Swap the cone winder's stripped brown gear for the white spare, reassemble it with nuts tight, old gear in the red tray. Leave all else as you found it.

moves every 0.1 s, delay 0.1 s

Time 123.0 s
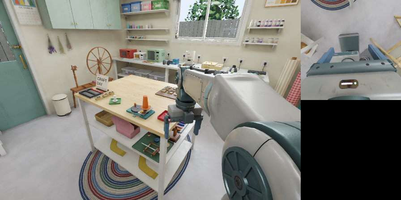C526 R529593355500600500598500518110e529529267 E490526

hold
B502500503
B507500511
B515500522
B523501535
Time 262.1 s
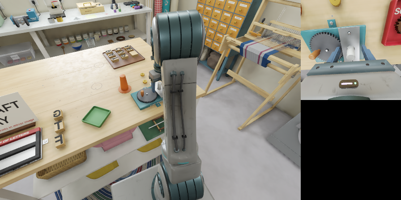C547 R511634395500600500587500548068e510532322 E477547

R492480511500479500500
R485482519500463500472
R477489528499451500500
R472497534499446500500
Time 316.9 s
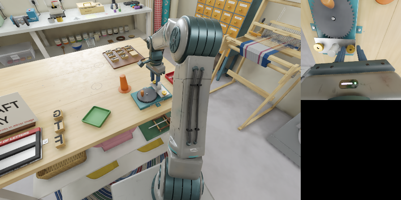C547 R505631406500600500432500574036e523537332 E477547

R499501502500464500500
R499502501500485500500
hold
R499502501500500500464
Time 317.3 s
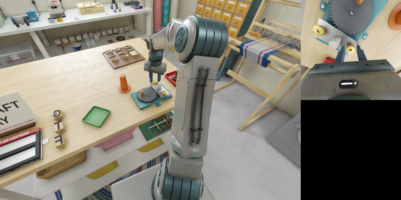C547 R505631406500600500408500539036e526538332 E477547

R500501501
hold
R499501502
R499501502500504500500
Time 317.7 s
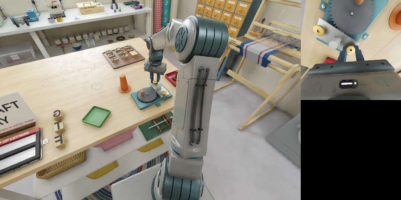C547 R505632406500600500408500539025e526538332 E477547

R499501502500523500500
R499501502500545500500
R499501502500557500500
R499501502501559500500
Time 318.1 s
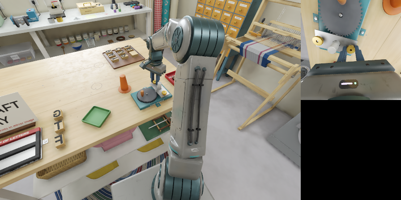C547 R505632406500600500431501572025e524538332 E477547

R499501502501559500500
R499501502501560500500
R499501502501560500500
R499501502501560500500
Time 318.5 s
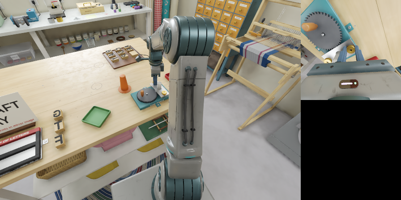C547 R505632406500600500497500600025e519537331 E477547

R499501502501560500500
R499501502501559500500
R499501502501559500500
R499501502501560500500
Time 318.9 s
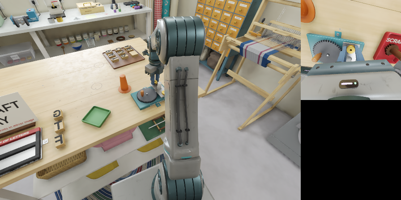C547 R505632406500600499579500562025e514537331 E477547

R499501502501560500500
R499501502501559500500
R499501502501559499500
R499501502500560499500
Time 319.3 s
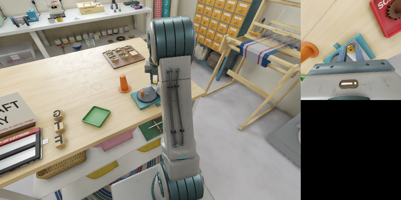C547 R505632406500600500600500493025e509537330 E477547

R499501502500560500500
R499501502500559500500
R499501502500559500500
R499501502500559500500
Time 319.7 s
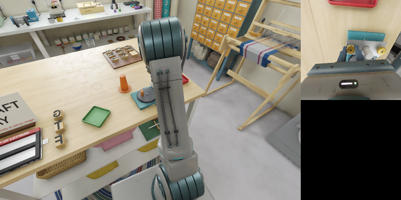C547 R505632406500600500553500415025e504537330 E477547

R499501502500560500500
R499501502500560499500
R499501502500560499500
R499500502500559500500
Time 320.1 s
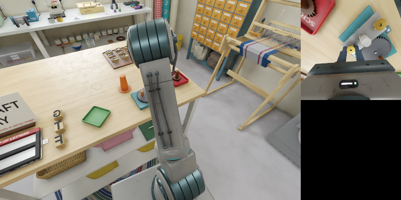C547 R505632406500600499473499404025e498538330 E477547

R499500502501559500500
R499500502501556500500
R499500502501536500500
R499500502500515499500
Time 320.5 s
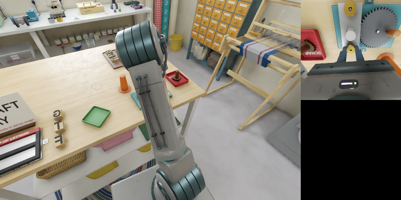C547 R505632406500600500412499452025e492540329 E477547

hold
hold
R499502501500500500500
hold
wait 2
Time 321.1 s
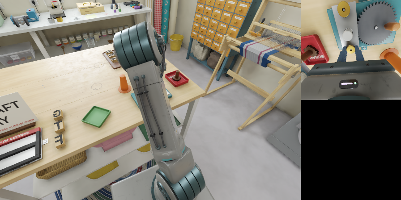C547 R505632406500600499409500458025e491541330 E477547

R499502501500500500500
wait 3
R499502501500500500510
R499501502500498500500
R499500502501493500500
R501500502501474500500
R501501501500455500500
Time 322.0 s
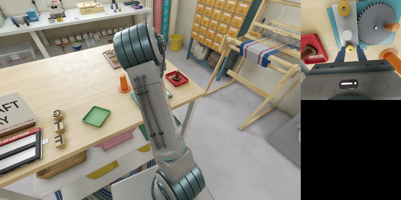C547 R505632406500600500411500454035e491541329 E477547

R500501502499444500500
R499501502500441500500
R500501501500441500500
R500501501500441500500
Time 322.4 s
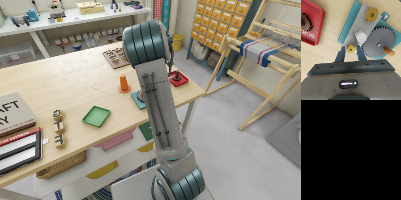C547 R505632407500600500463500407035e497539329 E477547

R500502501500441500500
R499502501499441500500
R500501501499441500500
R499501502500441500500
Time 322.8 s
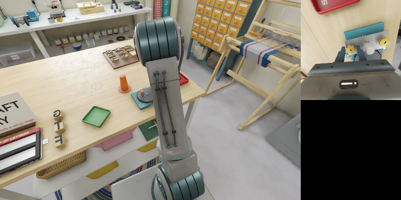C547 R505632406500600500544500410035e502537330 E477547

R500501502500441500500
R500502501500441500500
R500502501499441500500
R499502501499441500500
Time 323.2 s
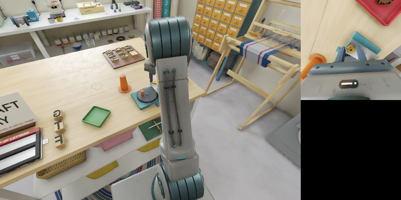C547 R505632407500600500596500472035e508537330 E477547

R499501502500441500500
R500501501500441500500
R500501501500441500500
R499502501500441500500
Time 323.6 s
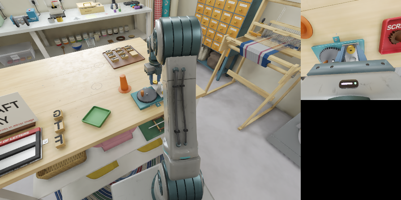C547 R505632406500600500585500552035e513537330 E477547

R499502502500441500500
R500502501499441500500
R500501501499441500500
R500502501500441500500
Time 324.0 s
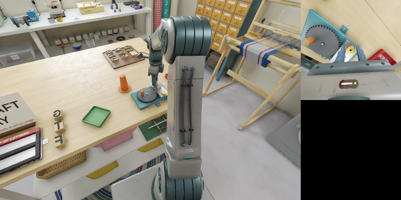C547 R505632406500600500519500598035e518537331 E477547

R499501501500441500500
R499502501500441500500
R499501502500441500500
R500501502500445500500
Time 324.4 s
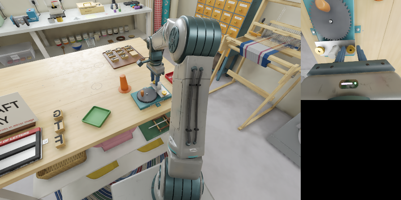C547 R505632406500600500440500580035e523537332 E477547

R500501502500464500500
hold
R499502501
R499502501500500500465
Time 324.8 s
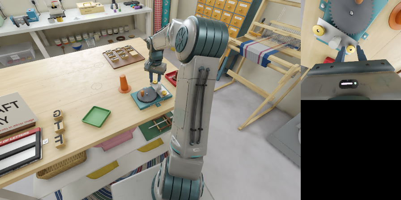C547 R505632407500600500408500539035e526538332 E477547

hold
R499501501
hold
R499501501500504500500
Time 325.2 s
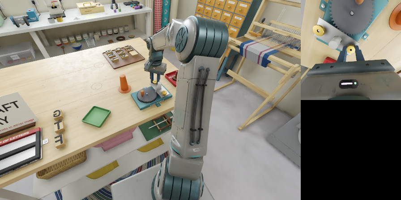C547 R505632406500600500408500539026e526538332 E477547

R499501501500524500500
R499501501500545500500
R499501501500557500500
R499501502500559500500
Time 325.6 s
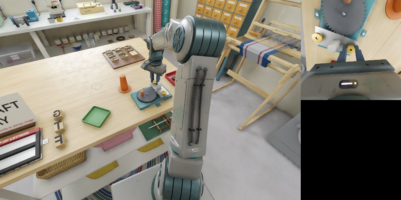C547 R505632406500600500424500565026e524538332 E477547

R499501502500559500500
R499501502500559500500
R499501502501559500500
R499501502501559500500
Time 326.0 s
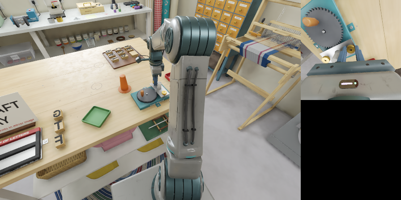C547 R505632406500600499497501600026e519537331 E477547

R499501502501560500500
R499501502501560500500
R499501502501559500500
R499501502501559500500
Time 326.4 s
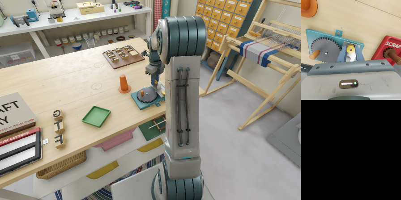C547 R505632406500600499572500569026e514537331 E477547

R499501503500559499500
R499501503500560499500
R499501503501560499500
R499501503501559499500
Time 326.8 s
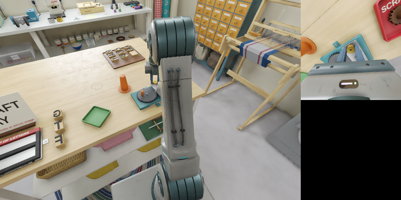C547 R505632406500600499600500493026e509537330 E477547

R499501503501559500500
R499501502501559500500
R499501502500559500500
R500501502500560500500
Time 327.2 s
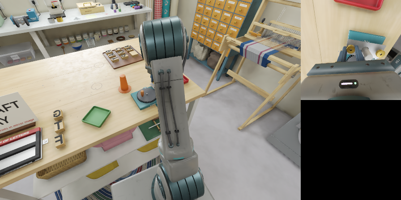C547 R505632406500600500562500421026e504537330 E477547

R500501502500560500500
R500501502500559499500
R500501502500559499500
R500501502500559499500
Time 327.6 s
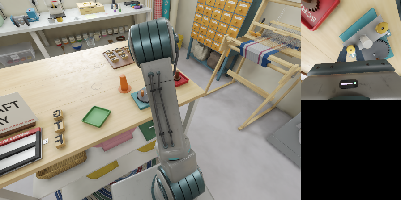C547 R505632406500600500493500400026e498538329 E477547

R499501502500560500500
R499501502500556500500
R499500502500536499500
hold
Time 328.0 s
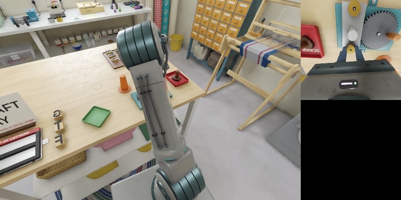C547 R505632406500600500416499446026e492540330 E477547

R499500501501502500500
R499500501501500500500
hold
R499500501500499500510
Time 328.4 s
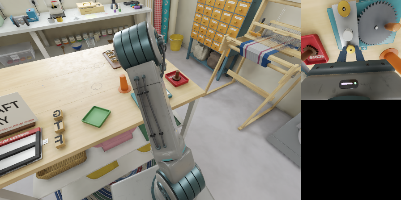C547 R505632406500600500410500457026e491541329 E477547

R499500501500498500509
R500501501500494499500
R501502502500476499500
R500502502500455500500
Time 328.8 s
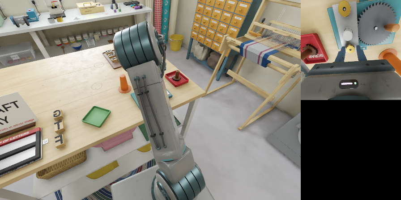C547 R505632406500600500411500454035e491540329 E477547

R500501501499443500500
R500501501499441500500
R499502501500441500500
R500502502500441500500
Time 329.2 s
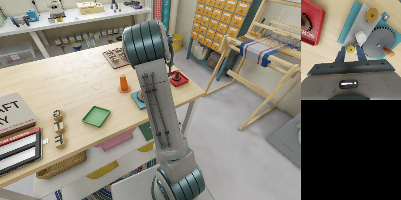C547 R505632406500600500463500407035e496539329 E477547

R500501501500441500500
R499501502499441500500
R500501501499441500500
R500501501500441500500
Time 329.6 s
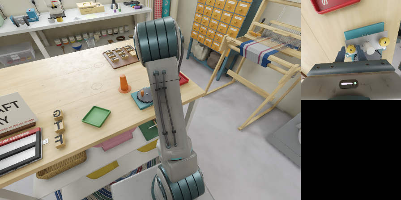C547 R505632406500600500544500410035e502537330 E477547

R500502501500441500500
R499502501499441500500
R499502502499441500500
R499501501500441500500
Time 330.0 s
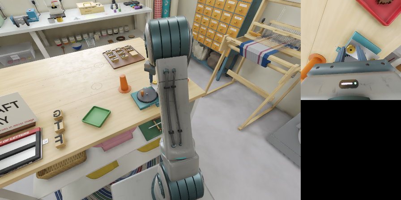C547 R505632406500600500596500472035e508537330 E477547

R500501501500441500500
R500502501500441500500
R500502502499441500500
R499501501499441500500
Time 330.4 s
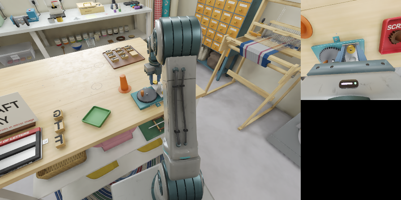C547 R505632406500600500585500552035e513537330 E477547

R499501501500441500500
R500502501500441500500
R500502501500441500500
R499502502500442500500
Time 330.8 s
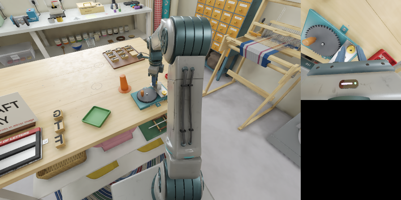C547 R505632406500600500519500598035e518537331 E477547

R499501501499442500500
R500501501499441500500
R500501501500441500500
R499502501500445500500
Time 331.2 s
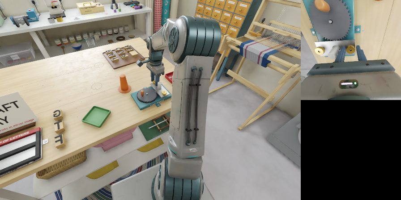C547 R505632406500600499440501580035e523538332 E477547

R499502501500464500500
R500502502500485500500
R500501502
R499501502500500500465
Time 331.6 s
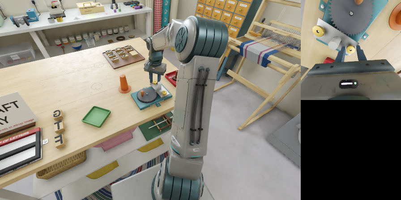C547 R505632406500600500408500539035e526538332 E477547

hold
hold
hold
R499502501500504500500
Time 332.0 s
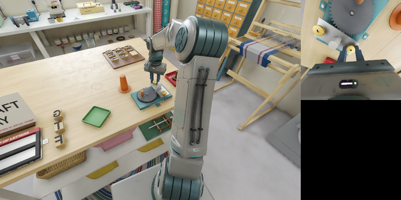C547 R505632406500600500408500539025e526538333 E477547

R499502501500523500500
R499502501500543500500
R499502501500554500500
R499502501500556500500
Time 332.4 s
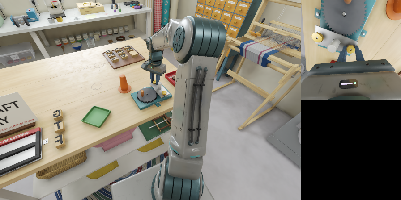C547 R505632406500600500423500564025e524538332 E477547

R499502502500557500500
R499501502501557500500
R499501502501557500500
R499501502501557500500
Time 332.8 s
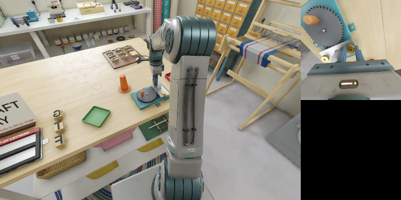C547 R505632406500600499492501600025e519537332 E477547

R499501502501557500500
R499501502501556500500
R499501502501556500500
R499501502500557500500
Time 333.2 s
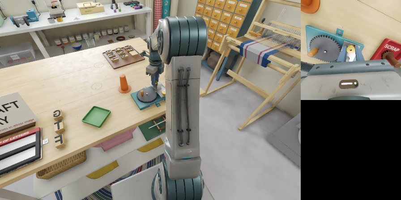C547 R505632406500600500566500575025e514537331 E477547

R499501502500557500500
R499501502500557499500
R499501502500557499500
R499501502501557500500
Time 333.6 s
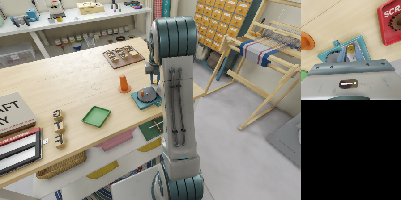C547 R505632406500600499600500505025e510537330 E477547

R499501502501557500500
R499501502500557500500
R499501502500557500500
R499501502500557500500
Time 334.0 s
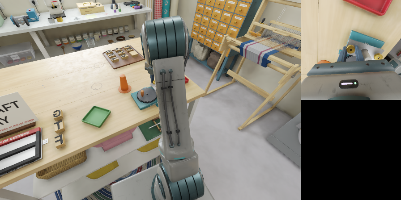C547 R505632406500600500573500431025e505537330 E477547

R499501502500557500500
R499501502500554500500
R500501502500541500500
R500501502500528500500
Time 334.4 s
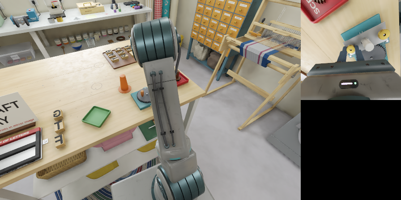C547 R505632406500600500503500400025e499538330 E477547

R500501502500521500500
R499501502500519500500
R499501502500512499500
R500501502500506499500
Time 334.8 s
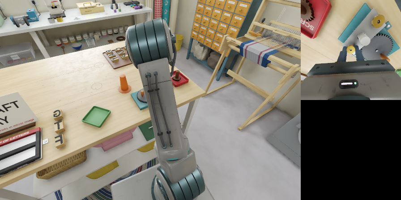C547 R505632406500600500470500404025e497539330 E477547

hold
hold
R500501501500501500510
hold
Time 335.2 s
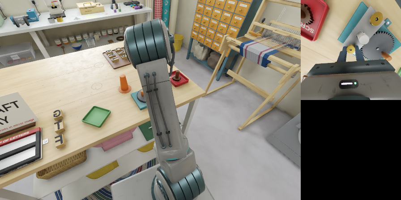C547 R505632406500600500466500406026e497539330 E477547

hold
hold
R499500502
R499494502
R498485501500497500500
